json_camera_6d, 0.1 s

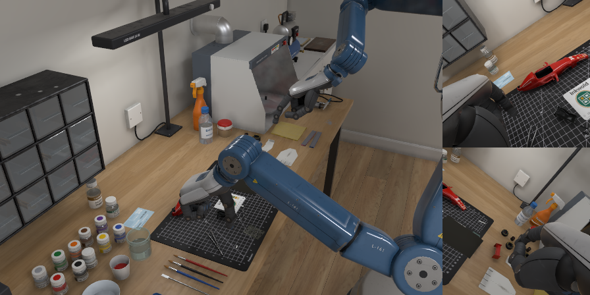R 281 -86 1384, 2 86 51, -88 -22 41, 0, tips 46 111 134, 41 156 173, 8 57 91, -14 53 84, -31 53 77. L -30 197 1101, 12 84 54, 90 14 -42, 59, tips 22 -10 177, 22 -119 178, 9 -62 105, -14 -57 94, -30 -55 85. Camera 1568, -1 -86 -51
{"right": {"position": [0.281, -0.086, 1.384], "rotation": [-0.466, 0.454, -0.759, -0.885, -0.223, 0.409], "gripper": 0.000, "thumb": [0.046, 0.111, 0.134], "index": [0.041, 0.156, 0.173], "middle": [0.008, 0.057, 0.091], "ring": [-0.014, 0.053, 0.084], "little": [-0.031, 0.053, 0.077]}, "left": {"position": [-0.030, 0.197, 1.101], "rotation": [0.423, -0.531, 0.735, 0.899, 0.141, -0.415], "gripper": 0.059, "thumb": [0.022, -0.010, 0.177], "index": [0.022, -0.119, 0.178], "middle": [0.009, -0.062, 0.105], "ring": [-0.014, -0.057, 0.094], "little": [-0.030, -0.055, 0.085]}}

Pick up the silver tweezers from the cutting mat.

{"right": {"position": [0.281, -0.085, 1.384], "rotation": [-0.466, 0.454, -0.759, -0.885, -0.223, 0.409], "gripper": 0.000, "thumb": [0.046, 0.111, 0.134], "index": [0.041, 0.155, 0.173], "middle": [0.007, 0.057, 0.091], "ring": [-0.014, 0.053, 0.084], "little": [-0.031, 0.053, 0.077]}, "left": {"position": [-0.029, 0.201, 1.100], "rotation": [0.300, -0.575, 0.761, 0.949, 0.100, -0.299], "gripper": 0.046, "thumb": [0.021, -0.020, 0.176], "index": [0.021, -0.109, 0.170], "middle": [0.009, -0.062, 0.105], "ring": [-0.014, -0.057, 0.094], "little": [-0.029, -0.055, 0.085]}}
